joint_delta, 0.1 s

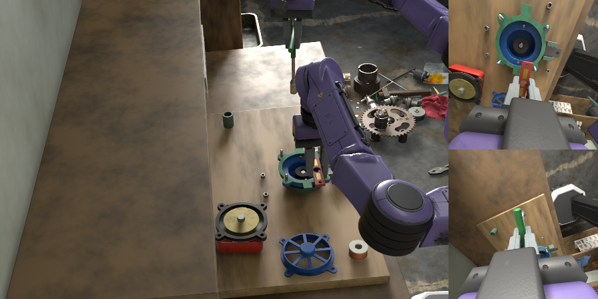R joints 107 67 103 101 -8 -158 -153, 452 -339 215, 0 0 -100, -99 17 0, 11. L joints 102 21 93 101 -39 -116 34, 427 -4 110, 1 -1 -100, -100 -7 -1, 19. Torso joints 607. Base. Camera 538 1027 982, 6 -78 -62, -100 -1 -7

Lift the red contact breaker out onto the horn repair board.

R500500500499500499500489 L476589493598478511500481 B500500500
